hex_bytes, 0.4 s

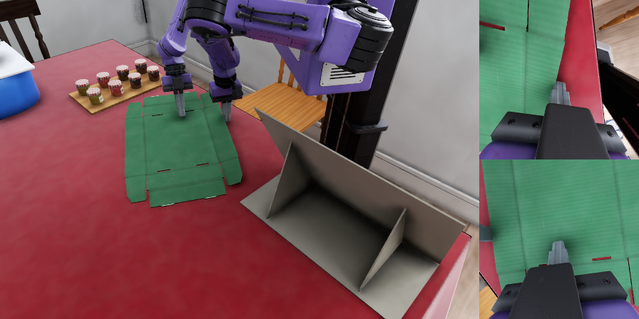R -192 630 962, 11 89 -44, -96 -2 -27, 0. L -43 635 947, 0 100 0, 96 0 27, 0. Base. Camera 649, 0 66 75, 100 0 0

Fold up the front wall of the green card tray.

800800800800800800FFF7F87556D9800800800FFF800800800
